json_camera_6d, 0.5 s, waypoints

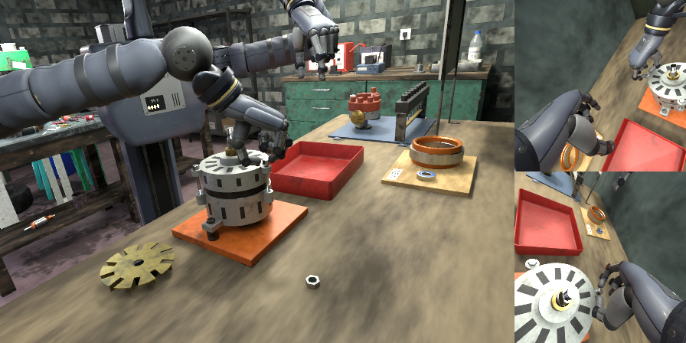R 14 -8 562, 9 93 37, 96 -17 21, 5, tips 17 33 106, 22 62 108, 6 44 63, -10 41 57, -22 41 51. L 114 -207 681, 9 92 37, -40 -31 86, 45, tips 15 -6 125, 15 -87 125, 6 -44 74, -10 -40 66, -21 -39 60. Camera 345, -9 -92 -37
{"right": {"position": [0.014, -0.008, 0.562], "rotation": [-0.259, -0.334, 0.906, 0.962, -0.175, 0.211], "gripper": 0.005, "thumb": [0.017, 0.033, 0.106], "index": [0.022, 0.062, 0.108], "middle": [0.006, 0.044, 0.063], "ring": [-0.010, 0.041, 0.057], "little": [-0.022, 0.041, 0.051]}, "left": {"position": [0.114, -0.207, 0.681], "rotation": [-0.913, 0.225, -0.340, -0.398, -0.310, 0.863], "gripper": 0.045, "thumb": [0.015, -0.006, 0.125], "index": [0.015, -0.087, 0.125], "middle": [0.006, -0.044, 0.074], "ring": [-0.010, -0.040, 0.066], "little": [-0.021, -0.039, 0.060]}}

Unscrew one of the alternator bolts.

{"right": {"position": [0.013, -0.009, 0.563], "rotation": [0.602, -0.346, 0.719, 0.794, 0.161, -0.587], "gripper": 0.006, "thumb": [0.018, 0.032, 0.106], "index": [0.019, 0.062, 0.108], "middle": [0.006, 0.044, 0.073], "ring": [-0.010, 0.040, 0.063], "little": [-0.021, 0.039, 0.057]}, "left": {"position": [0.114, -0.207, 0.681], "rotation": [-0.913, 0.226, -0.341, -0.399, -0.310, 0.863], "gripper": 0.045, "thumb": [0.015, -0.006, 0.125], "index": [0.015, -0.088, 0.125], "middle": [0.006, -0.044, 0.074], "ring": [-0.010, -0.041, 0.066], "little": [-0.021, -0.039, 0.060]}}
